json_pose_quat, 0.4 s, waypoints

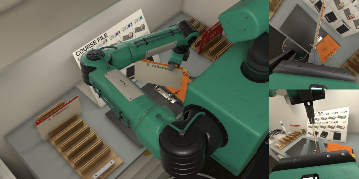R 336 -202 1037, 87 48 -10, 48 -88 1, 28. L 417 -159 1092, 15 9 -98, 48 -88 0, 0. Base. Camera -86 574 2086, 42 -43 -79, -72 -70 0
{"right": {"position": [0.336, -0.202, 1.037], "rotation": [0.162, -0.719, -0.188, -0.650], "gripper": 0.028}, "left": {"position": [0.417, -0.159, 1.092], "rotation": [0.024, -0.965, -0.247, -0.086], "gripper": 0.000}, "base": [0.000, 0.000, 0.000]}

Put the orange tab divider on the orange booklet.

{"right": {"position": [0.373, -0.182, 1.033], "rotation": [0.170, -0.717, -0.186, -0.650], "gripper": 0.018}, "left": {"rotation": [0.025, -0.965, -0.247, -0.087]}}
